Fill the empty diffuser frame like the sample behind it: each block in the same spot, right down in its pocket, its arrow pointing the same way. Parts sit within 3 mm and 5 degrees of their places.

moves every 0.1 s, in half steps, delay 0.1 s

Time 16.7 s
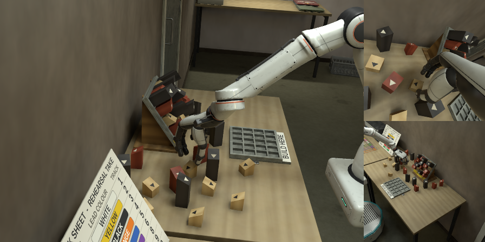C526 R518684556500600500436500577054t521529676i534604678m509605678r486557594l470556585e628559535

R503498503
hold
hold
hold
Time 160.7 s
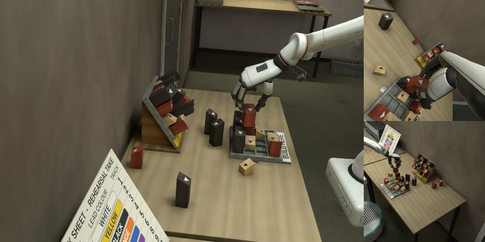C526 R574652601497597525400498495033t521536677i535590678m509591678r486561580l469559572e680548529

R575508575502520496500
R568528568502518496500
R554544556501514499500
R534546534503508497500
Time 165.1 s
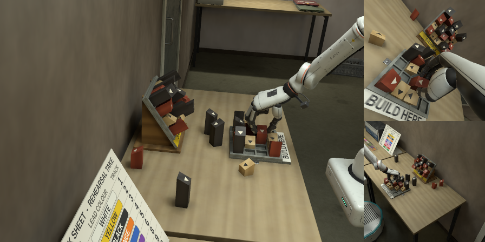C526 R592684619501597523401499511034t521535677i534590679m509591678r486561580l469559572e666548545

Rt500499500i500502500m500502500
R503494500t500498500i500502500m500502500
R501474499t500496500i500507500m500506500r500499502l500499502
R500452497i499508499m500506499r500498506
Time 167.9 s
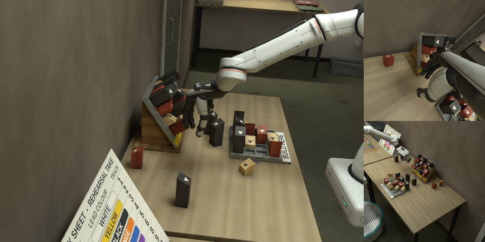C526 R518666573492600496455500589045t521533677i534599678m509599678r486557593l470556585e638554539

R397518481497534511500
R397520483497534514500
R398520490497532514500
R400522492498532513500
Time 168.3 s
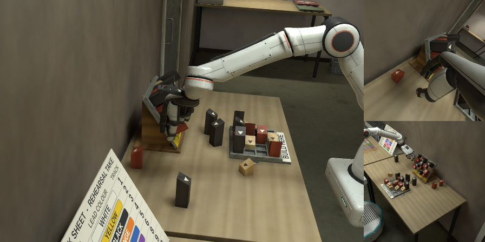C526 R495670569483598496480501598045t521533677i534599678m509599678r486557593l470556585e617567537

R407522496500530511500
R418522497501524510500
R442520499501516510500
R463518501501510507500
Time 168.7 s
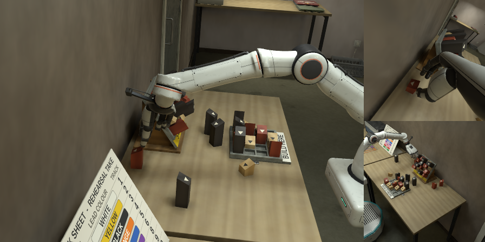C526 R475675567477597500500500600045t521533677i534599678m509599678r486557593l470556585e598588535

R483508502500506506500
hold
hold
hold
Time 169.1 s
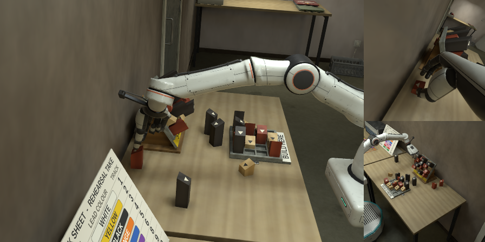C526 R472678567474597501505501600045t521533677i534599678m509599678r486557593l470556585e594596535

R501498501
hold
Rt500499500i500502500m500502500
R501502501500498500500t500496500i500505500m500505500
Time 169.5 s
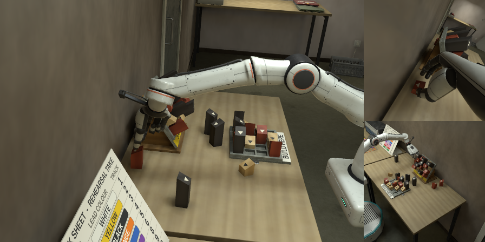C526 R471677568474596501504501600045t521533677i534599678m509599678r486557593l470556585e594595535

R501504501
R501508501503498500500
R503510500
R503526500
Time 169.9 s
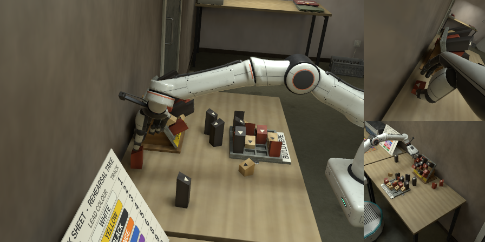C526 R471679568474597501503499600054t521529677i534604678m509604678r486557593l470556585e594595535

R501540501
R503534500
hold
R503496500
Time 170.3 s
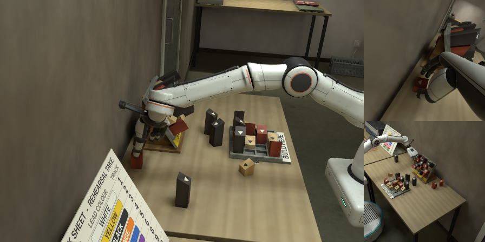C526 R471686568474597502503499600054t521529677i534604678m509604678r486557593l470556585e593598535

hold
hold
hold
hold
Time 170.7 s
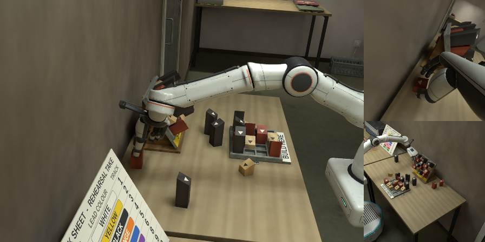C526 R471686568474596502503499600054t521529677i534604678m509604678r486557593l470556585e593598535

R504496502
hold
hold
hold
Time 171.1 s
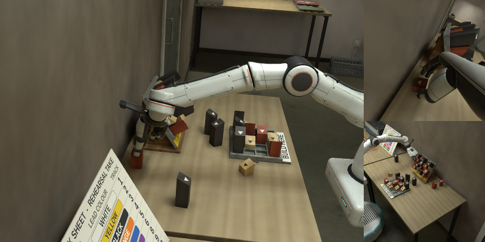C526 R472685568474596502503499600054t521529677i534604678m509604678r486557593l470556585e593597535

R501514499t500507500i500493500m500495500
R501528499499500501500
R500526500t500507500i500493500m500495500
R501512501t500505500i500493500m500495500
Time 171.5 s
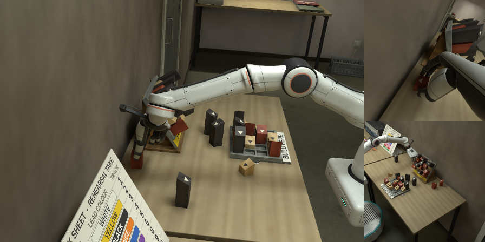C526 R472690568474596501503500600043t521535677i534598679m509600678r486557593l470556585e592598535

Rt500505500i500493500m500495500
Rt500500499i500498500m500495500
Rt500502499i499496499m500499500
Rt501516496i498490497m500494497r500500498l500500498
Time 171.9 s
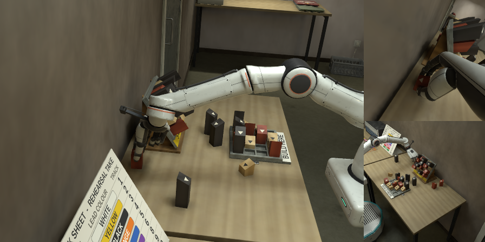C526 R472690568473596501503500600038t521536677i534594679m509595678r486557593l470556585e592599535

Rt503531491i498484495m500489495r500500496l501500496
Rt504540487i497480494m499484494r500500496
R501494501m499484494r500500496l501501496
R504476502500498500500i497480494r500500496l501501496
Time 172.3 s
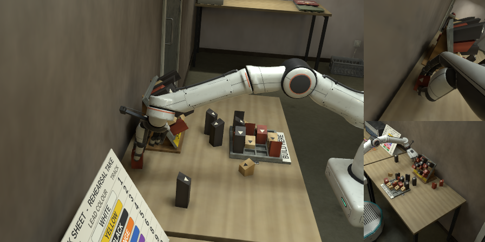C526 R472691568473596501503500600034t521538676i534593678m509594677r486557590l470556581e592599535

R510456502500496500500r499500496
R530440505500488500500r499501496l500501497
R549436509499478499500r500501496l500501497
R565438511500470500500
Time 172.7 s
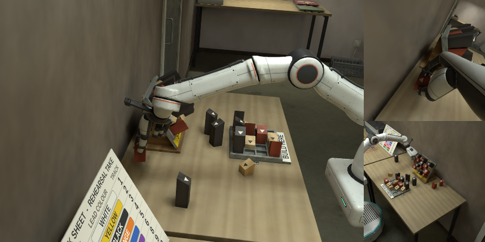C526 R475681568473596499496500600034t521539676i534593678m509594677r486557585l470557576e596591535

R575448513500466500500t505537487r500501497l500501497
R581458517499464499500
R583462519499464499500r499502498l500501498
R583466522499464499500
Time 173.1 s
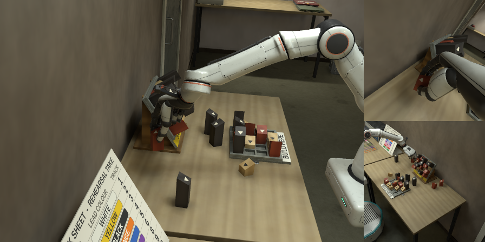C526 R491671571474596492470500595033t521539676i534593679m509594677r486558581l469559573e614569539

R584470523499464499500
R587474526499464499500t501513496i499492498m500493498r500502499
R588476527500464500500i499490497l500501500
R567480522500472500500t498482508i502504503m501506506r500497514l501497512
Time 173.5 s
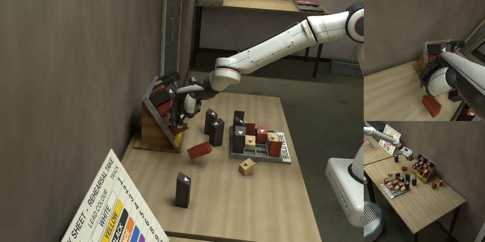C526 R509665576478596486445500584000t523566669i532579675m508578672r486561580l469559572e634557542

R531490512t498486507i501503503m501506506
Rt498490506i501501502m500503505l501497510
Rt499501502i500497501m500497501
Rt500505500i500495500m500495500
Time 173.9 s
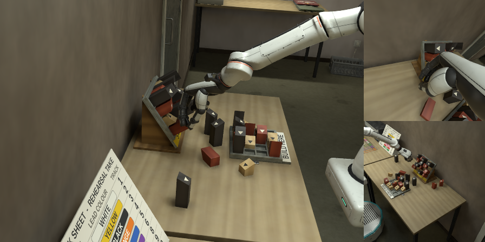C526 R515663578479596484438499578007t521553677i534581678m509583678r486557594l470555585e642553543

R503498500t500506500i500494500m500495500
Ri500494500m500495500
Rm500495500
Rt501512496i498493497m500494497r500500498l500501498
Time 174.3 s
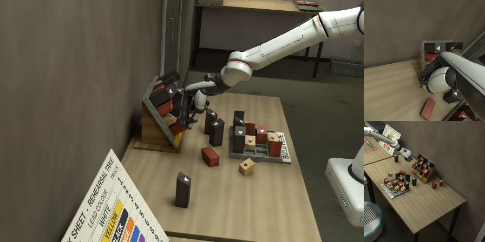C526 R515663578479596484438500579000t521559677i534575679m509576678r486557594l470555585e642553543

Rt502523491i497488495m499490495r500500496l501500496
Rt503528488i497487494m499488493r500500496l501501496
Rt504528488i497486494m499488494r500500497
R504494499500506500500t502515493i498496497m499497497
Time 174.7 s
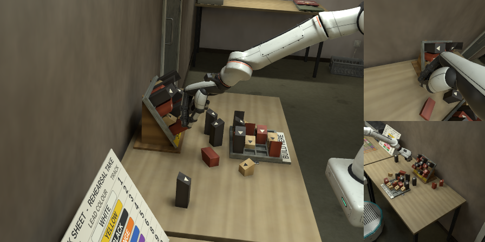C526 R515663578479596484438500579000t521563676i534572678m509573677r486557590l470556581e642553543

R508486500500514500500t500487500i501516502m500515501r500500502l500500502
R514488501500524500500t501469502i501532502m500533502r500500503
R517496501501532499500t501463502i502531502m500529502r500500503l500500503
R518506499503536497500t500471500i499520499m500522500r500500502
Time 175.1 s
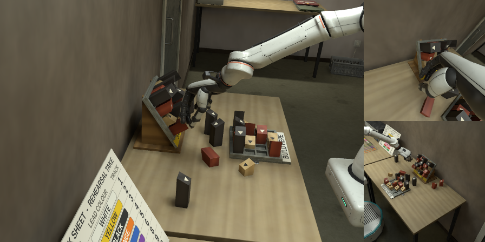C526 R517661579477596486447500585015t522552676i535588679m509589678r486557591l470556582e643553542

R518508499503538497500t499486500i499510499l500499502
R518512499500538497500t499494500m500504500r500500501
R518512499500538497500
R520514501500538497500t500501500i499500499
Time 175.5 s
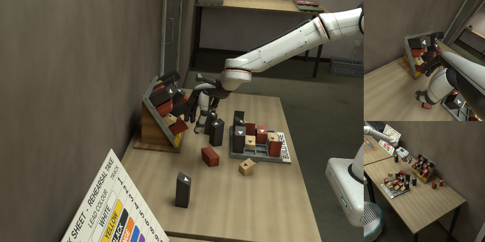C526 R521663579475597494475500597066t521522677i534610679m509610678r486557594l470555585e641553540

R520516501502538496500t500501500
R517516501502538496500
R517518501500538497500
R517520501500538497500
